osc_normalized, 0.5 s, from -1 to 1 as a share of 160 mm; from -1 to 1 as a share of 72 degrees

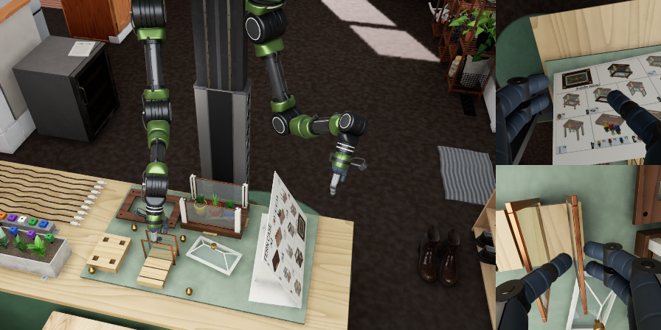R 629 -57 956, -14 0 -99, -99 1 14, 12, tips 0 -15 146, 12 14 146, -12 14 147. L 435 559 1173, 0 0 -100, 97 -24 0, 59, tips 0 39 145, 12 -38 147, -12 -38 147. Base. Camera 1564 462 2301, -71 -14 -69, -21 98 1

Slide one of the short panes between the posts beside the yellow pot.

[-0.001, 0.002, -0.001, 0.000, 0.000, 0.000, 1.00, 0.000, 0.041, 0.000, 0.000, -0.039, 0.000, 0.000, -0.039, 0.001, 0.000, 0.000, 0.000, 0.000, 0.000, 0.000, 0.05, 0.000, 0.000, 0.000, 0.000, 0.000, 0.000, 0.000, 0.000, 0.000, 0.000, 0.000, 0.000]
